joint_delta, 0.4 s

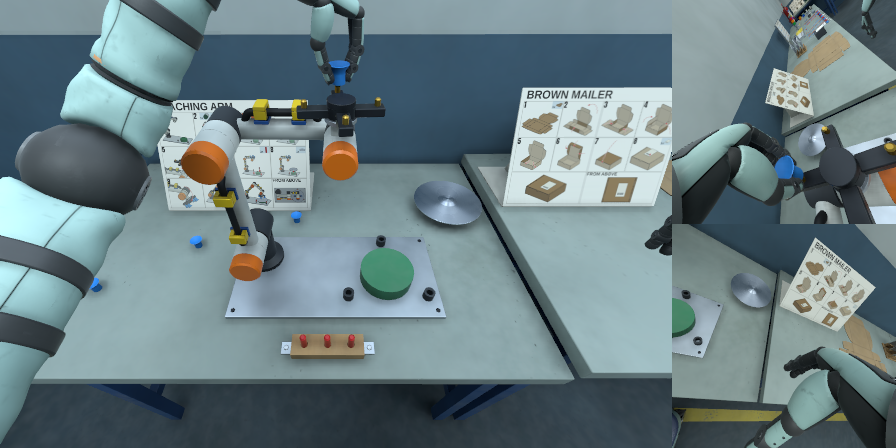R joints 43 134 -15 129 -88 90 -139, 337 -348 327, -28 19 -94, 78 -53 -34, 81, tips 13 -10 103, 18 89 104, 3 90 105. L joints 101 24 -21 65 111 -121 36, 579 -5 427, 3 -3 -100, -51 86 -4, 10, tips 13 -26 104, 18 -50 105, 4 -47 105. Torso joints 203. Base. Head 0 36. Camera 172 -2 554, 69 0 -72, 0 -100 0

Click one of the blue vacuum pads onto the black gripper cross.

R502500498500500499499500t500500500i500500500 L485501497519495506503490t502489497i499509497m500502499 B500500500
